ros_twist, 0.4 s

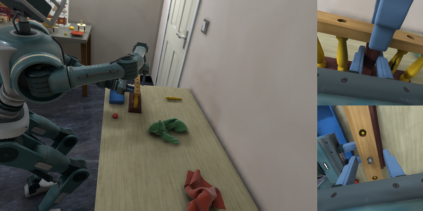R 547 -18 136, 1 -1 -100, 90 -44 1, 52. L 551 -20 82, 88 -44 -17, -44 -90 0, 23. Base. Camera 10 -951 696, 52 66 -54, 84 -51 17

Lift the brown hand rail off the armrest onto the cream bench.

right_twist: {linear: {x: 0.000, y: 0.000, z: 0.000}, angular: {x: 0.00, y: 0.00, z: 0.00}}
right_gripper: {position: 0.013}
left_twist: {linear: {x: 0.000, y: 0.000, z: 0.000}, angular: {x: 0.00, y: 0.00, z: 0.00}}
left_gripper: {position: 0.001}
cmd_vel: {linear: {x: 0.000, y: 0.000}, angular: {z: 0.000}}
